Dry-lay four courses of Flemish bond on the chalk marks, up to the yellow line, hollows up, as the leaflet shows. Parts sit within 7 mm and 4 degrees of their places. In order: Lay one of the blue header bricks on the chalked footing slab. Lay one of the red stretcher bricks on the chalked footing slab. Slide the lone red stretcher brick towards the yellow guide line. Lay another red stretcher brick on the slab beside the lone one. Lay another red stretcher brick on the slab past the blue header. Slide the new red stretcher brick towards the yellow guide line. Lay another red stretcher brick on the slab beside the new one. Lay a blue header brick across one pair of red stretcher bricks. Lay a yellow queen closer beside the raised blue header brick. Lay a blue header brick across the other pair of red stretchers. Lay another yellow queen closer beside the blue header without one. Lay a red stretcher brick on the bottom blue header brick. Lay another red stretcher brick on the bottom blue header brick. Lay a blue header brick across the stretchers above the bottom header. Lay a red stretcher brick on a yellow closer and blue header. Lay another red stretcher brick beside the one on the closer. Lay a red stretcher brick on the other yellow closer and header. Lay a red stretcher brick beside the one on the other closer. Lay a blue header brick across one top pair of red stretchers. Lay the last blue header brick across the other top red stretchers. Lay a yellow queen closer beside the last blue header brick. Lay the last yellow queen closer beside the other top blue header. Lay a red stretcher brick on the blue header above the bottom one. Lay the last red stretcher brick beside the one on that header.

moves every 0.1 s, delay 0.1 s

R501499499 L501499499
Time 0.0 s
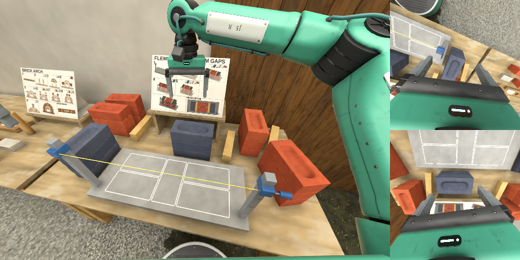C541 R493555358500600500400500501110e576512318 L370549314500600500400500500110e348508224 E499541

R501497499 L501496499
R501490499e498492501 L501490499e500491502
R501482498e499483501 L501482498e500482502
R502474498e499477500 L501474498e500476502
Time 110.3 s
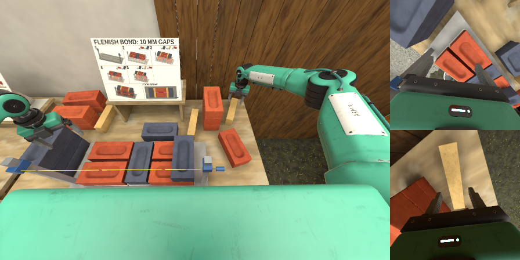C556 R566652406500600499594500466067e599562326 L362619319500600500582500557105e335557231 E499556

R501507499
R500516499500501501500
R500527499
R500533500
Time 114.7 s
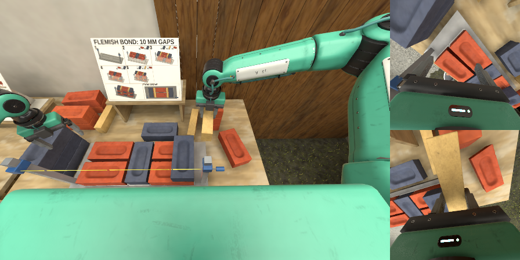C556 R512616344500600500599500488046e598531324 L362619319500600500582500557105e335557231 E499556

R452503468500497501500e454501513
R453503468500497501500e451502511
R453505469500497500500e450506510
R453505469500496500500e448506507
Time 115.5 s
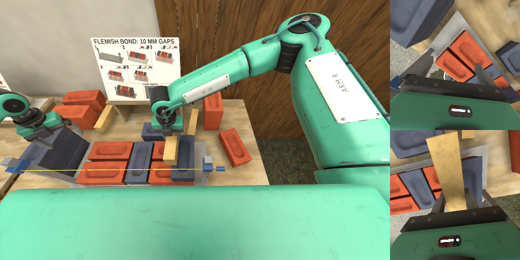C556 R472624320501600500600499496046e558535333 L362619319500600500582500557105e335557231 E499556

R482504486e476507498
R489502491500499500500e483503498
R493500494
R497497497
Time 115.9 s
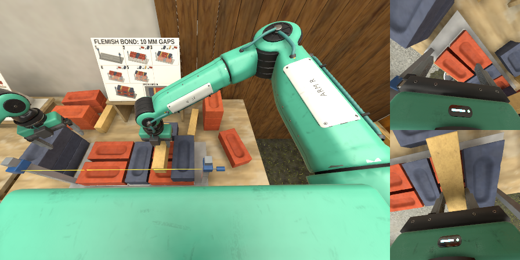C556 R463627315500600500600500498046e547538333 L363619319500600500582500557105e335557231 E499556

R500496498
hold
hold
R501504499
R501514498
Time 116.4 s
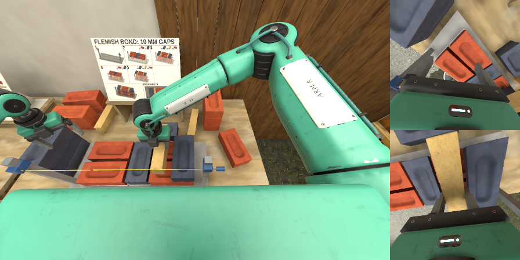C556 R462628314500600500600500499046e546538332 L362619319500600500582500557105e335557231 E499556

R501526493
R502533490
R504532490
R506524494
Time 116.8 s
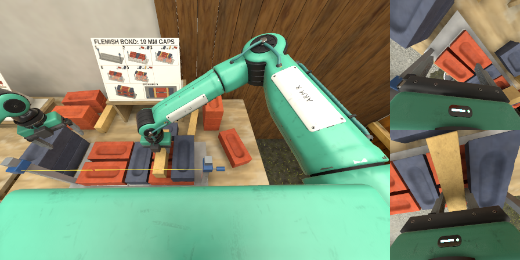C556 R462639312500600500600500499046e544545333 L362619319500600500582500557105e335557231 E499556

R506515497
R504512498500500501510
R502505499501500501503
hold
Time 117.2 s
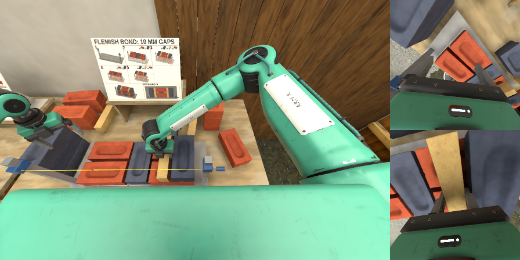C556 R463649311499600500600501499055e543551333 L362619319500600500582500557105e335557231 E499556

hold
hold
hold
hold
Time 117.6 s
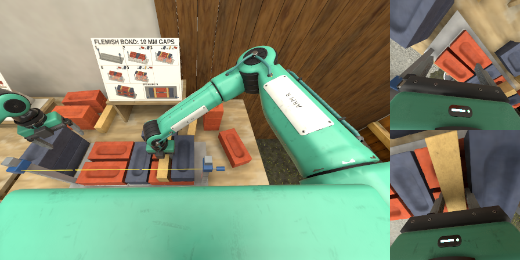C556 R463649311499600501600501499049e543551333 L362619320500600500582500557105e335557231 E499556

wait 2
R501483499 L501498499500500501505
R501466499 L502498500
R500455498500500500500 L511496503500502500500
R499454495500500500540e503473498 L523493508500504500500
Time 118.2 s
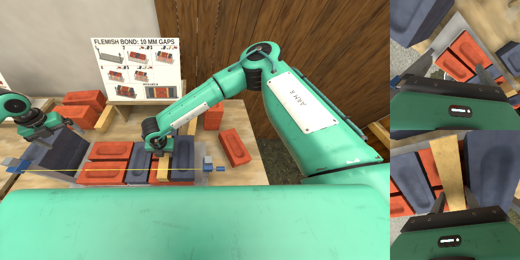C556 R463640311499600501600501499049e545544333 L363619320499600500582500557110e335557232 E499556

R498457493499500500540e501473497 L536488514500507500500
R497463492499500500540e500479497 L545486517500509500500
R496469491500500500531 L550485518500509500500
R496475491 L550485518500509500500
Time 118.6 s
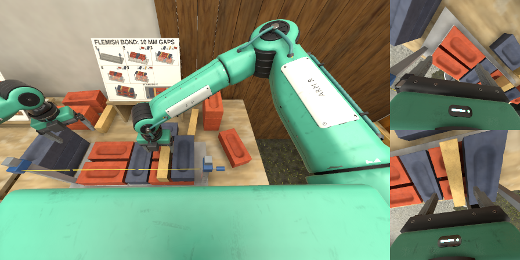C556 R462625309499600500600501499097e546536332 L376615325499600500587500549110e335552243 E499556

R495477490 L551485518500510500500
R495479491 L550486518500510499500e511478547
R495480491 L551485518500509499500
R496482492 L550485518500509500500
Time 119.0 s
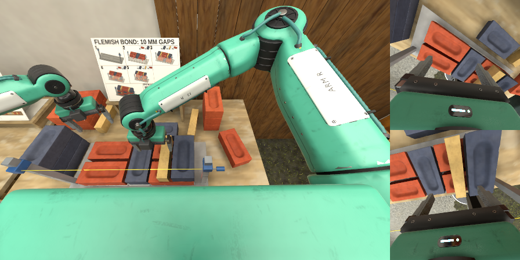C556 R460615305499600500600501499110e544531331 L397609333499600500593501536110e339544262 E499556

R496482492 L551486517500510500500
R495482493 L550485517500510499500e524481546
R494482494 L550485516501509499500e527481544
R494482495 L551485514501509500500e529483543
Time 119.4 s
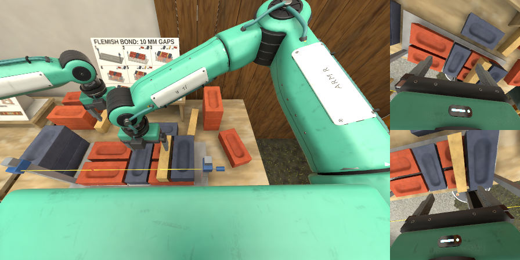C556 R457608302499600500600501499110e542527329 L417604340499600499597501523110e348536281 E499556

R495481497 L552486511500510500500e531485541
R495482500 L549486509500510500500e532486537
R495484503 L544488505500508499500e528489530
R496487505500499500500 L536490502501507499500
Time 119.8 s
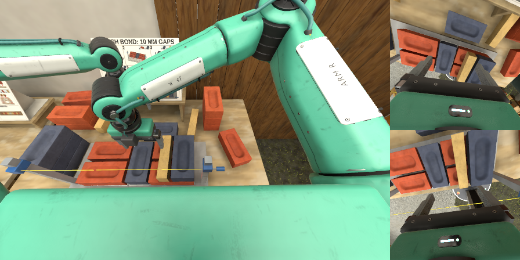C556 R454600302499600500600501499110e540523328 L440597345499600500600501508110e364527301 E499556

R497491504 L525493499501505500500
R498493503 L517495498500504500500
R499495502 L512496498
R500497502 L509497499500501500500
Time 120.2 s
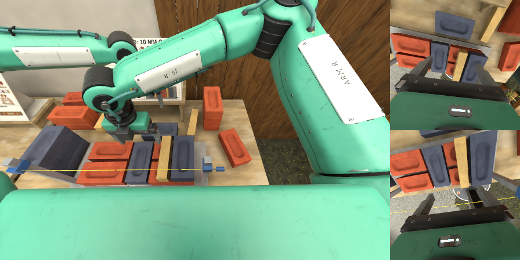C556 R452597304500600500600500499110e540522328 L449595345499600500600501501110e368526305 E499556

hold
R501499499 L503499499
hold
hold
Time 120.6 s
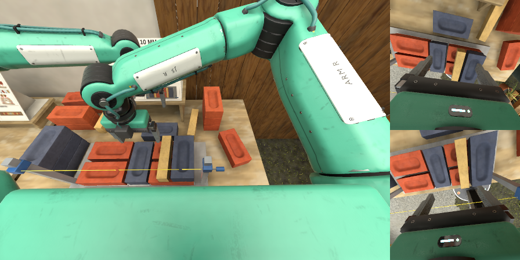C556 R452596305499600500600501499110e540522328 L452595345499600500600501501110e370526306 E499556

R501499499
B500503500
B499509500
B499517500
R499499499500500499500 B499524500
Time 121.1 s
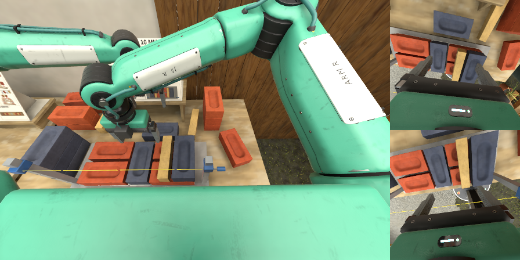C556 R452596304499600500600501499110e540522328 L451595345499600500600501501110e369526306 E499556

B499531500
R499500499 B498537500
B498544500
B498549500
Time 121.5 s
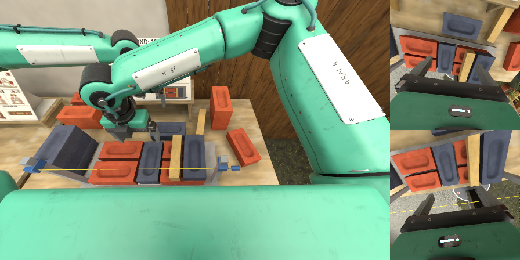C556 R452596305500600500600500499110e542522327 L451595345499600500600501501110e371526306 E499556

B497554500
B497559500
B497562499
B497566499
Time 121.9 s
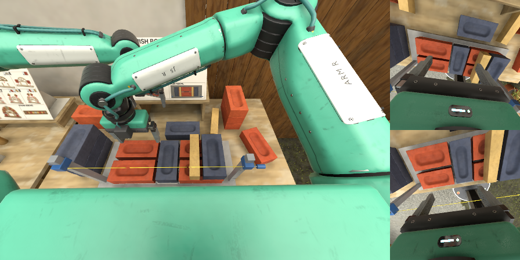C556 R452596305500600500600500499110e543522328 L451595345499600500600501501110e373526307 E499556

B496568500
B496572500
B496571500
B496572500
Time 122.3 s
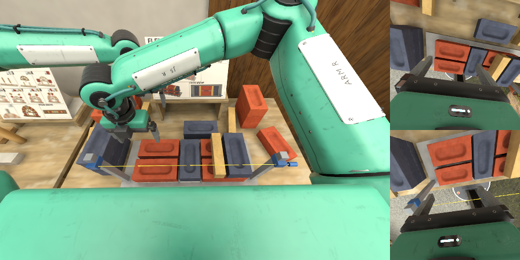C556 R452596305500600500600500499110e544522328 L452595345499600500600501501110e373526307 E499556

B497572500
B497571500
B497569500
B496568500
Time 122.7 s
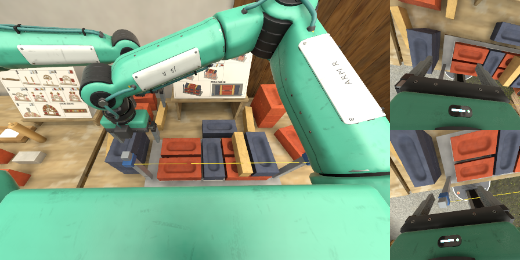C556 R452596305500600500600500499110e544522328 L452595345499600500600501501110e374526307 E499556

B497564500
B497561500
B497556500
B497551500
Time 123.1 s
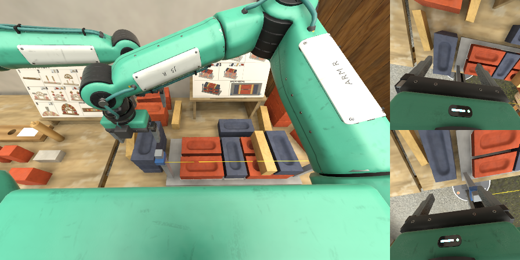C556 R452596305500600500600500499110e541522328 L452595345499600500600501501110e371526307 E499556

B498545500
B498540500
B498534500
B499527499
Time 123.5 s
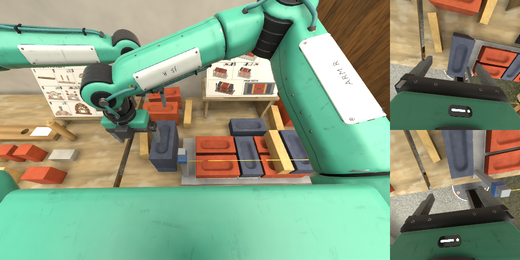C556 R453596305500600500600500499110e543522328 L452595345499600500600501501110e372525307 E499556

B499520500
L502499499 B499512500
B500505500
hold
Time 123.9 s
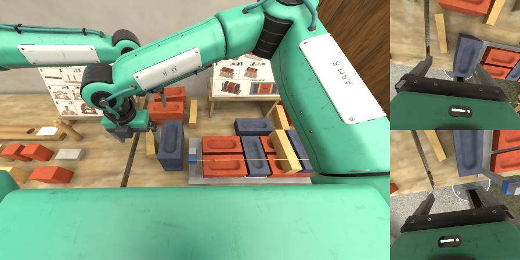C556 R453596305500600500600500499110e541522328 L452595345499600500600501501110e371526307 E499556

hold
hold
hold
hold
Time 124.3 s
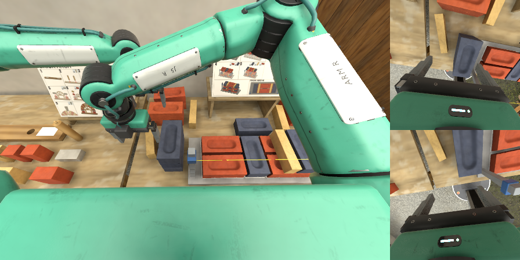C556 R452596305500600500600500499110e540522327 L452595345499600500600501501110e370526306 E499556

hold
hold
R506506503 L506506503
R512514507 L511514507
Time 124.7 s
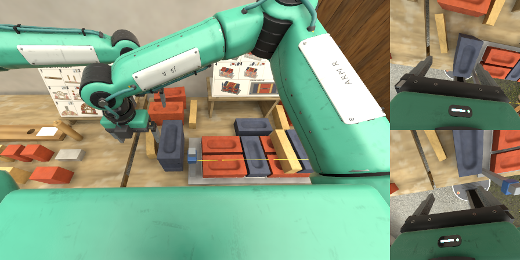C556 R453597305500600500600500499110e541522328 L452596346499600500600501501110e370526307 E499556

R520526512 L520527511
R527534514 L526535513
R529537509 L529537509e526515524
R527534503 L527533503e523513520
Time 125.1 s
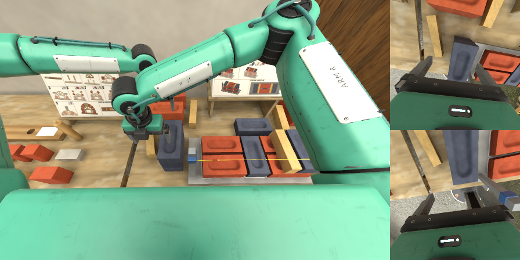C556 R462610310500600500600500499110e549529330 L462609350499600500600501501110e380532316 E499556

R521526498 L521525498e518512515
R514518496 L515518496501501499500e512510510
R509511497 L510511497
R506506498 L506507497
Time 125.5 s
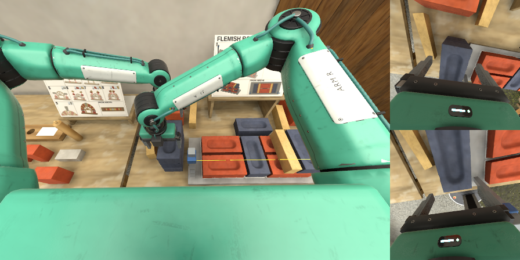C556 R468619309500600500600500499110e552532332 L468617350500600500600500500110e385535320 E499556

R504502499500501500500
L502500499
hold
hold
R501507499 L501506499
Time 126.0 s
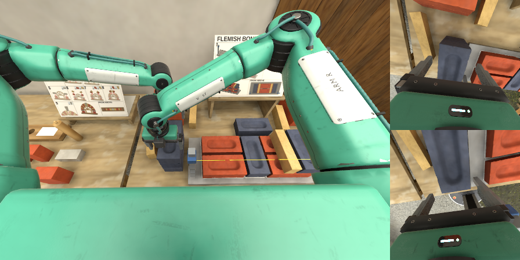C556 R469620309500600500600500499110e553533332 L469619350500600501600500500110e386536321 E499556

R501516499 L501515499
R501527499 L500527498
R500533499 L500533499
R500532499 L501532499e505516505
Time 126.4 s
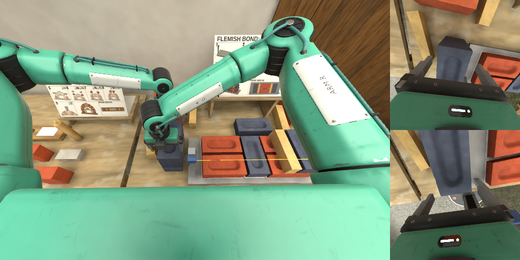C556 R470628309500600500600500499110e551539333 L469627350500600500600500500110e387542323 E499556

R501527499 L501526498
R501518499 L502518498
R501512499 L501511498
L501505499
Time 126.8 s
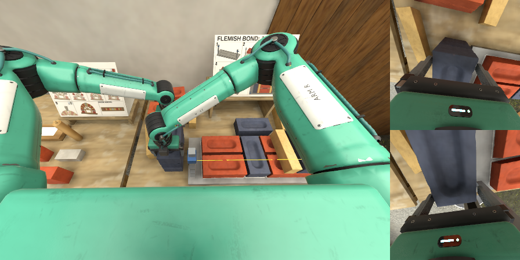C556 R470638309500600500600500499110e550544333 L469637350500600500600500500110e388545324 E499556

hold
R501499499
R501499499500500500460 L501499499500500500460
R501499499500500500460 L501499499500500500460
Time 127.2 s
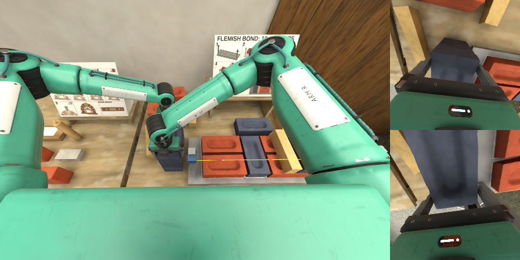C556 R469639309500600500600500499110e550545333 L469638350500600501600500500109e389546324 E499556

R501499499500500500460 L502499499500500499460
R501499499500500500490 L502499499500500499490
R501499499500500500490 L501499499500500499490
R501499499500500500490 L501499499500500499490
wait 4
R500492501 L500491501
R499484504 L499484505
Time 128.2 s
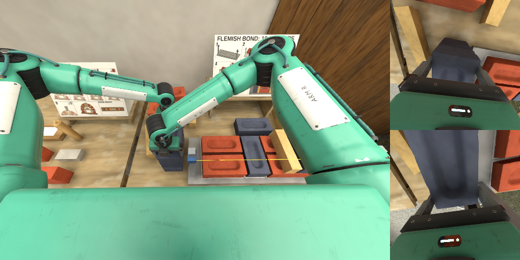C556 R469639309500600500600500499103e550545333 L469638350499600500600501500102e388546324 E499556

R499477516 L500476516
R503472525501500501500 L504475525501500500500
R518476527e527486501 L519475528e523492510
R535483522e538487500 L535481523e535495516
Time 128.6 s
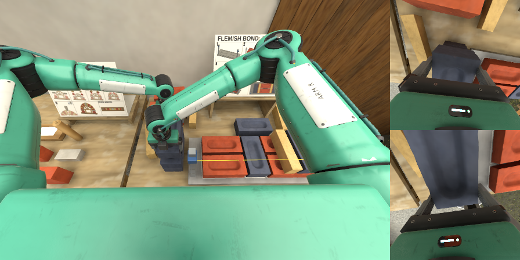C556 R470633315501600499600499499103e553541333 L469632356500600500600500500102e389544323 E499556

R549489511e548489498 L550486512e543499519
R556490501e553491496 L557489502e548501517
R557492495e553492492 L558490495e549502515
R556493492e555493489 L556491493e549503513
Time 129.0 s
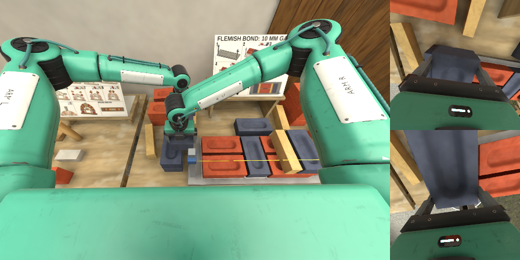C556 R487629320500600500600500499103e571536331 L486628361500600500600500500102e405543329 E499556

R555495488e555495486 L555493488e548503510
R553496484499499500500e552496484 L554495484e548503507
R544497476e541498485 L544496476e538503504
R533496470e530499488 L533495470e528500501
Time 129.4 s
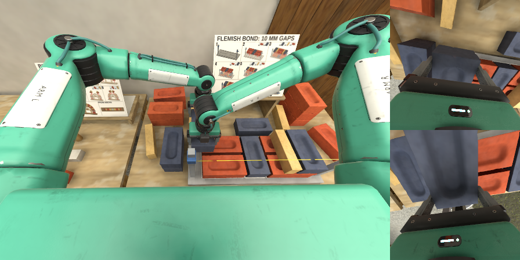C556 R512628315500600500600500499103e597533324 L511627356499600500600501500102e428544334 E499556

R519496471e517500492 L519495471e516499500
R509496477e509500496 L509495477e509500499
R503497485e504501498 L503495485e504500499
R501497490e502500499 L502495490e503499499
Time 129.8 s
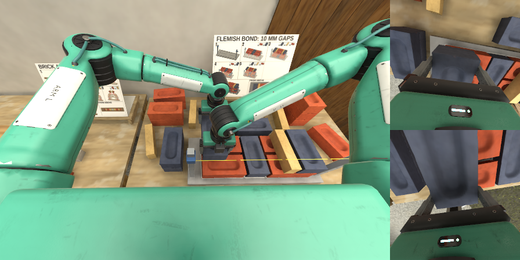C556 R520628306500600500600500499103e601533322 L519627347499600500600501501102e432543335 E499556

R501497494e502501498 L501496494e502500499
Re502500498 Le501500499
hold
hold
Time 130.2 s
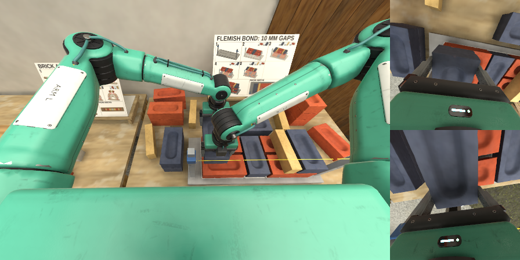C556 R521627303500600500600500499103e602533322 L520627344500600500600500501102e433542334 E499556

R498504498 L499502498
R499513498500499501500 L498511498500499499500
R499524498e497517505 L499523498
R499530498e494522505 L499530498
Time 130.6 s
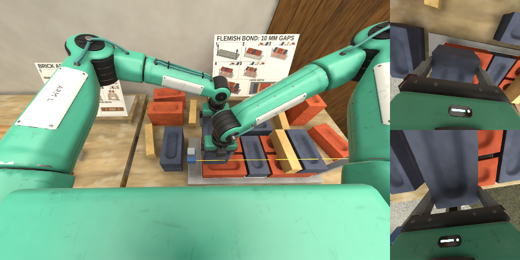C556 R521632303500600501600500500103e601537323 L519631345499600501600501502102e433546335 E499556

R498529495e494523505 L500528495
R499522491e497520503 L499522492
R499511486 L500511486
R499507481 L499506481
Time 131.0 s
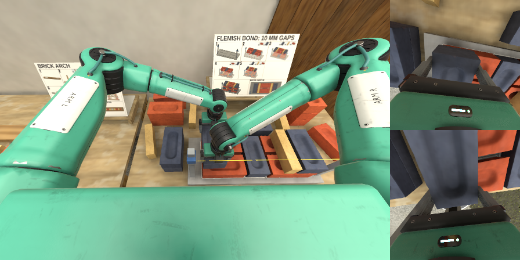C556 R521643302500600500600500500103e598545325 L519643343499600501600501501102e435552334 E499556

R498505485 L499504485
R498509493499500500510 L499508492500500500510
R499506498499500500503 L500505498500500500503
hold
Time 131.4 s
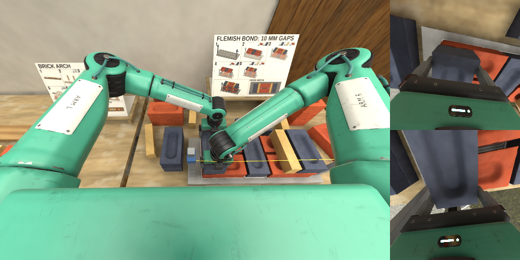C556 R521648297500600500600500500104e597550327 L519647339499600501600501501108e435555335 E499556

hold
hold
hold
hold
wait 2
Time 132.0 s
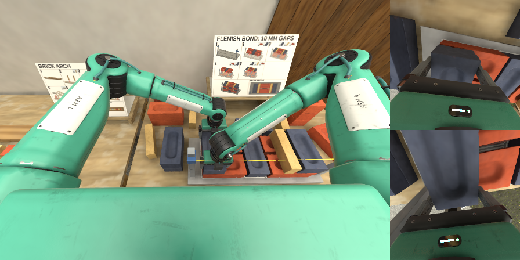C556 R521649297500600499600500500106e597551327 L519648339499600501600501502105e436555335 E499556

L499499499
R498499499 L498499499
L497499499e499498500
Le499498500
hold
R499500499501500500500
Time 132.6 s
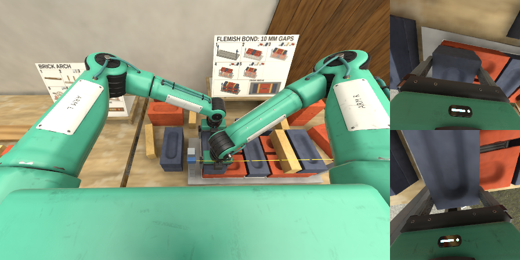C556 R520649297500600499600500500106e597551327 L519648339499600501600501501105e435554335 E499556

R499497500 L500497500
R499484511e505482498 L500484511
R500469523e511467494 L498469524500500500461
R506465526501497500500 L489467532500499499500
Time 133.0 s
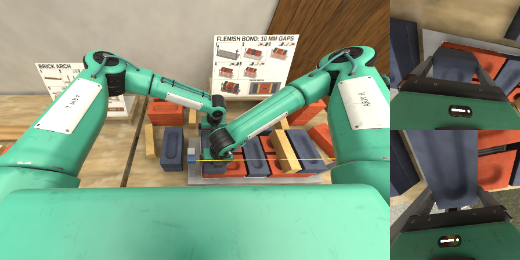C556 R520643302500600500600500500106e599544326 L519643343499600500600501501102e435552335 E499556

R515469522500493500500 L478472535501498499500
R523472525500487500500 L463477531501497500500e467485497
R526473531500483500500 L452484521500498500500e459488495
R527475535500481499500 L445490510500498500500e452490492
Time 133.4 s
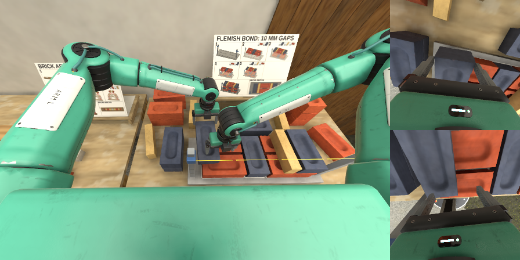C556 R528632312499600500599501514106e607535319 L509635354500600500600500506102e427548334 E499556

R526478536500481499500 L444494502501498500500e452495490
R526479537501480499500 L445494497501498501500e455494488
R526480538501480500500 L445495494500499502500e457494486
R525482537500480500500 L445505493499497502500e457499484
